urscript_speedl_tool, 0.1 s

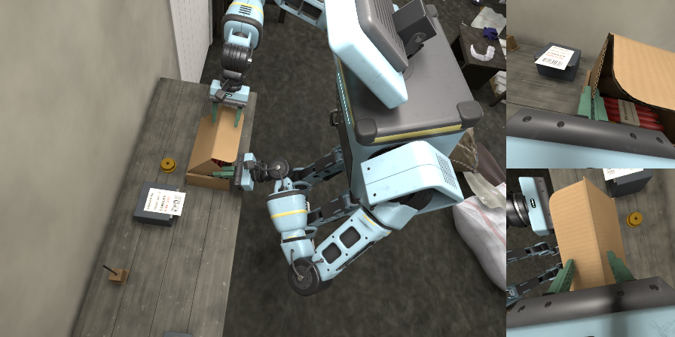R -4 818 577, -9 93 -34, -99 -5 13, 60. L -23 912 438, -93 36 10, 10 -1 99, 2. Base. Camera 1022, 9 89 45, 99 -10 0

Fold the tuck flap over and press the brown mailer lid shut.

speedl(in_tool([-0.020, 0.032, 0.073, -0.12, -0.05, -0.07]), a=5) # right
rq_move(116) # right
speedl(in_tool([0.000, 0.000, 0.000, 0.00, 0.00, 0.00]), a=5) # left
rq_move(246) # left
set_base([0.000, 0.000, 0.00])
